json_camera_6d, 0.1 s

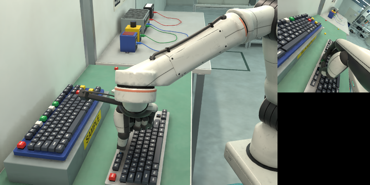R -45 141 836, -14 86 48, 13 -47 87, 2, tips 24 49 155, 26 81 157, 9 64 89, -14 61 80, -31 59 72. Camera 564, 0 -88 -47
{"arm": {"position": [-0.045, 0.141, 0.836], "rotation": [-0.983, -0.180, 0.044, 0.125, -0.470, 0.874], "gripper": 0.002, "thumb": [0.024, 0.049, 0.155], "index": [0.026, 0.081, 0.157], "middle": [0.009, 0.064, 0.089], "ring": [-0.014, 0.061, 0.080], "little": [-0.031, 0.059, 0.072]}}

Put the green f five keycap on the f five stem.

{"arm": {"position": [-0.045, 0.141, 0.836], "rotation": [-0.983, -0.179, 0.043, 0.125, -0.471, 0.873], "gripper": 0.000, "thumb": [0.025, 0.053, 0.153], "index": [0.027, 0.077, 0.155], "middle": [0.009, 0.063, 0.092], "ring": [-0.014, 0.060, 0.082], "little": [-0.030, 0.058, 0.075]}}
